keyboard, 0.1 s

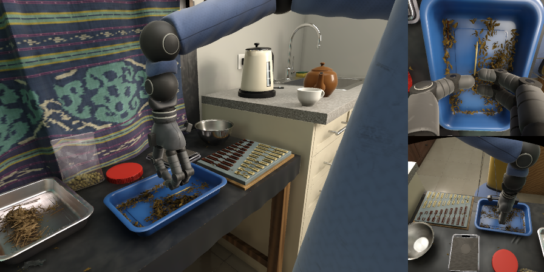R -104 335 564, -1 100 -1, 68 0 -74, 4, tips 0 -14 159, 15 13 160, -15 12 160. Base. Camera 385, -1 34 94, 100 4 0

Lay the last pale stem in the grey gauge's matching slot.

-
